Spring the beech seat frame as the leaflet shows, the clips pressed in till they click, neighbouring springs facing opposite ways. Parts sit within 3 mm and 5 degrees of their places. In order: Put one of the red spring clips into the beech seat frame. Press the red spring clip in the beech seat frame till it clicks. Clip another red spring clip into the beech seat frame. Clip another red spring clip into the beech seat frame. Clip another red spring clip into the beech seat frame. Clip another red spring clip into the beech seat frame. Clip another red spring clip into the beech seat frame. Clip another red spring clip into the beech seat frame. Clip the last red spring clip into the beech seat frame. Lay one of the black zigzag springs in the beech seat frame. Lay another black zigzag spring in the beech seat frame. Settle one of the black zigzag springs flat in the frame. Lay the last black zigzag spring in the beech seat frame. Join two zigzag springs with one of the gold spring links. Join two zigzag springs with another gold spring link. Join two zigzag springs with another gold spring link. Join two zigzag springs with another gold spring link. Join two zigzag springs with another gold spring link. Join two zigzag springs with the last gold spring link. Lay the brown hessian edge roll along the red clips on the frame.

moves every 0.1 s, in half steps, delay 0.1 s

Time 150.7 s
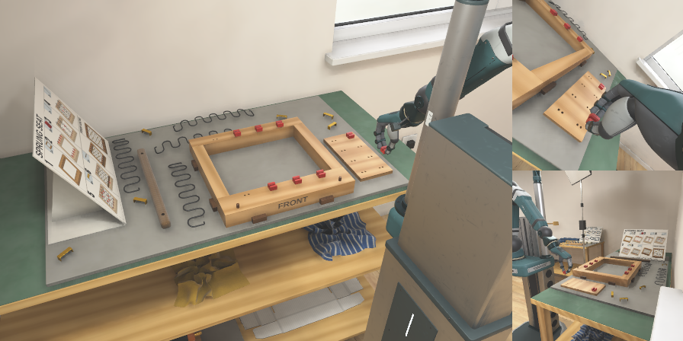C538 R588683512500600500464500593016t515530624i521561625m504562625e625568428

Rt501507498i500496498 B461500500
Rt501508498i500495498 B453500500
Rt501509498i500494498m500497499 B446500500
Rt501511497i499493498m500496499 B439500500
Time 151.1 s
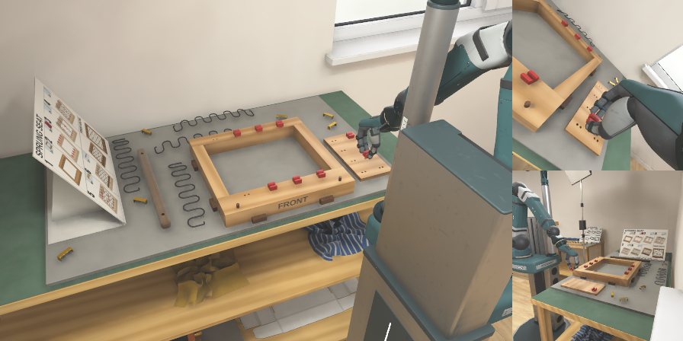C538 R572683506500600500464500593016t515531624i521561625m504562625e611568423

Rt501512497 B434500500
Ri499492498 B430500500
B427500500
B426500500
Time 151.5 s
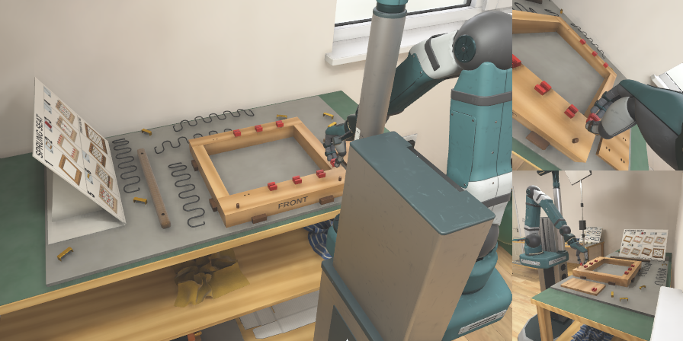C538 R547683496500600500463500593016t515531624i521561625m504562626e587568414

Rt501509498i500493498 B427500500
Rt501508498i500494498 B429500500
Rt501507498i500495498m500497499 B432500500
Rt501507498 B437500500
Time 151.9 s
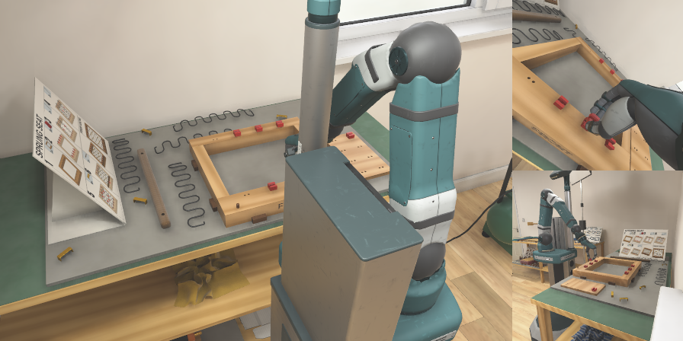C538 R519683485500600500464500593016t515531624i521561625m504562626e559568403

Rt500506499i500496499m500498499 B443500500
B450500500
Rt501508498i500495499 B458500500
B468500500
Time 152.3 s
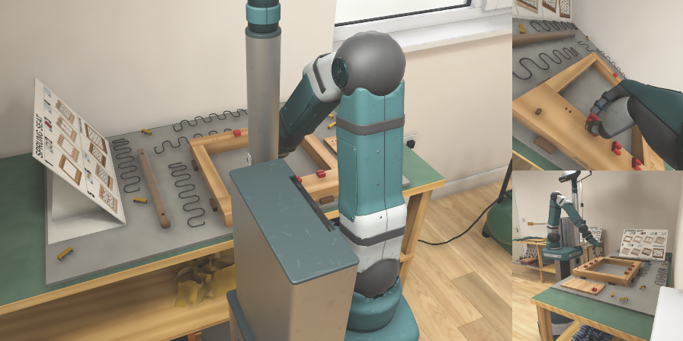C538 R498683477500600500464500593016t515530624i521561625m504562625e537568394

Rt501506498i500496499 B478500500
Rt500505499i500497499 B488500500
hold
Ri499496499
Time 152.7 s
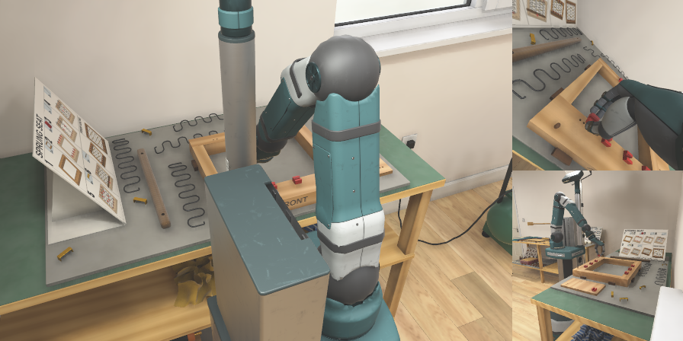C538 R491683474500600500464500593017t515530624i522561625m504562625e527568390

hold
Rm500498500
Ri500497499
Rt501505499m500499500
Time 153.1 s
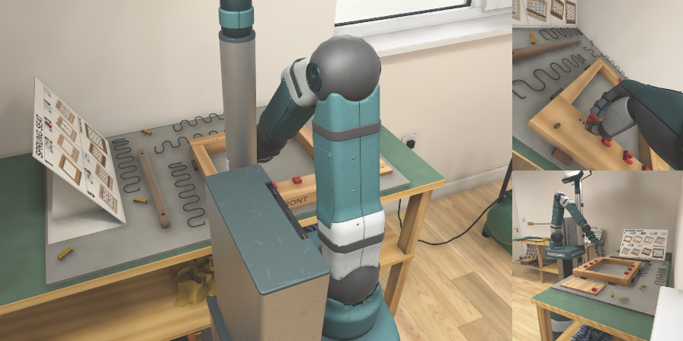C538 R491683474500600500464500593017t515530624i521561625m504562626e527568390

Rt501504499i500498499
Rt500503499
hold
hold
